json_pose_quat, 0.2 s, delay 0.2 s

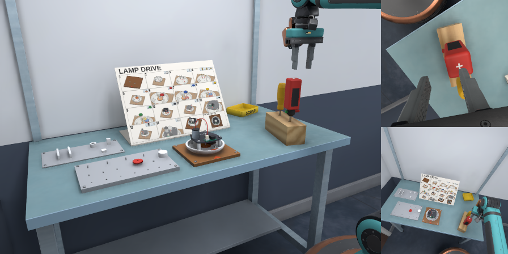R 326 -278 269, 0 0 -100, 90 44 0, 40. Base. Camera 369 840 410, 29 -90 -32, -95 -30 -3
{"arm": {"position": [0.326, -0.278, 0.269], "rotation": [0.000, -0.530, -0.848, -0.002], "gripper": 0.040}, "base": [0.000, 0.000, 0.000]}

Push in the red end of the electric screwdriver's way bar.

{"arm": {"position": [0.296, -0.293, 0.250], "rotation": [-0.061, -0.524, -0.844, -0.096], "gripper": 0.070}}
